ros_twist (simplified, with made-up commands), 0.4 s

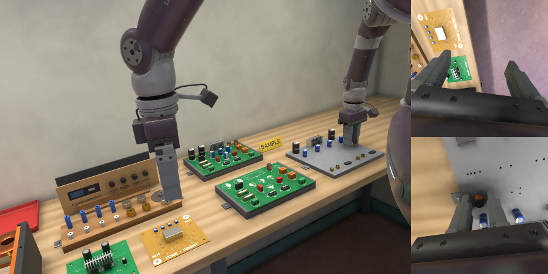R 222 -569 19, 0 0 -100, 57 82 0, 28. L 494 178 235, 0 0 -100, -59 81 0, 94. Base. Camera 205 538 482, 47 -81 -36, -88 -46 -11

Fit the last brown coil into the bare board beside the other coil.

right_twist: {linear: {x: -0.001, y: -0.001, z: 0.005}, angular: {x: 0.01, y: 0.00, z: 0.01}}
right_gripper: {position: 0.000}
left_twist: {linear: {x: 0.000, y: 0.000, z: 0.000}, angular: {x: 0.00, y: 0.00, z: 0.00}}
left_gripper: {position: 0.094}
cmd_vel: {linear: {x: 0.000, y: 0.000}, angular: {z: 0.000}}
